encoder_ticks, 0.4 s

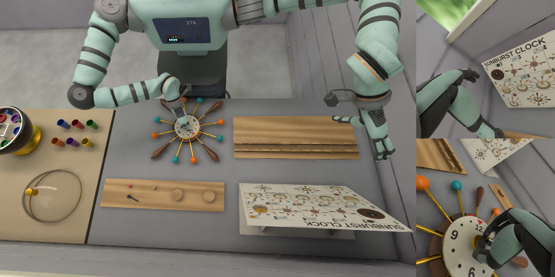R joints 80 37 -96 131 53 -99 132, 356 -14 790, 0 1 -100, 93 36 0, 4, tips 16 27 90, 15 49 91, 6 37 53. L joints 138 98 -120 97 -124 86 -144, 531 478 1101, 0 0 -100, -80 -61 0, 81, tips 13 28 92, 18 -107 92, 4 -108 93. Torso joints 199. Base. Camera 731 146 1619, -35 -7 -93, -4 100 -6
2958,2471,959,3544,2654,922,3546,4,16,27,90,15,49,91,6,37,53,3621,3163,688,3147,638,3027,408,81,13,28,92,18,-107,92,4,-108,93,199,0,0,2048

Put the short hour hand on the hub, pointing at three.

2950,2468,954,3536,2641,928,3543,0,16,31,89,16,45,89,6,37,53,3621,3163,688,3147,638,3027,408,81,13,29,92,18,-107,92,4,-108,93,199,0,0,2048
